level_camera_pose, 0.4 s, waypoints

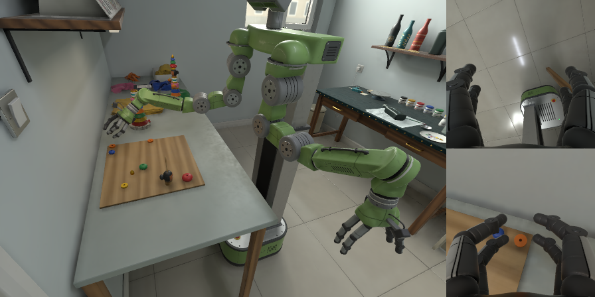R -560 563 957, -62 58 -53, -65 1 76, 38, tips 18 -27 147, 18 27 146, -18 27 146, -18 -27 146. L 434 540 345, 9 98 -17, -100 9 1, 126, tips 18 74 147, 18 -74 147, -18 -74 147, -18 74 147. Base. Camera 664, 2 56 83, 100 -4 0
R360641489438558447435501576038t500500500i500500500m500500500r500500500 L608635336509598483400509501126t500500500i500500500m500500500r500500500 B500500500

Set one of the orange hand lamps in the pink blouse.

R357645486438557447435500576038
